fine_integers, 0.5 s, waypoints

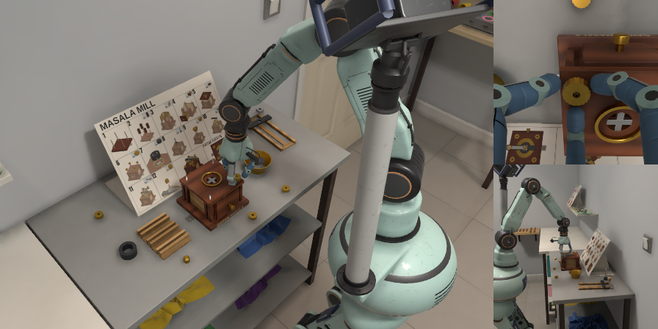R 372 163 121, 0 0 -100, 49 87 0, 32, tips 0 -24 146, 20 12 147, -21 12 146. Base. Camera -310 814 1049, 51 -52 -68, -70 -71 2
37156,16338,12061,8035,30342,-66,3174,0,-2402,14633,2012,1245,14692,-2077,1188,14648,0,0,0

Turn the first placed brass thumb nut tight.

37037,16570,12059,-9830,29799,1,3154,0,-2325,14631,1967,1254,14686,-2041,1135,14638,4,1,0
